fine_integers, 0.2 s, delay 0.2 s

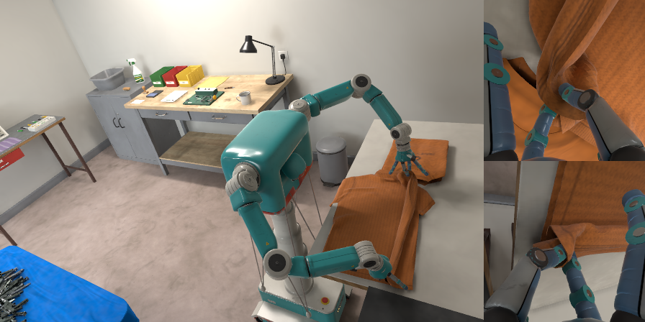R 539 -222 852, 22 41 -88, 41 78 47, 0, tips 0 -2 123, 75 0 122, 0 4 127, -75 0 122. L 510 357 872, 19 -21 -96, -18 -97 17, 0, tips 0 1 124, 83 0 119, 0 -11 126, -83 0 119. Base. Camera 729 -1076 2000, -54 65 -54, 84 49 -23
53932,-22239,85207,7093,28533,7043,0,0,-188,12300,7509,0,12181,0,420,12710,-7525,0,12183,51028,35694,87187,29236,-2332,3135,0,0,111,12396,8266,0,11905,0,-1110,12569,-8293,0,11888,0,0,0

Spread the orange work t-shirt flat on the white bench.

51695,-22275,86221,7096,28532,7034,0,0,2783,9634,7579,0,12200,0,-4477,7911,-7563,0,12140,48835,35605,87910,29233,-2317,3155,0,0,-3053,9544,8492,0,11725,0,3310,8149,-8441,0,11722,28,0,-6
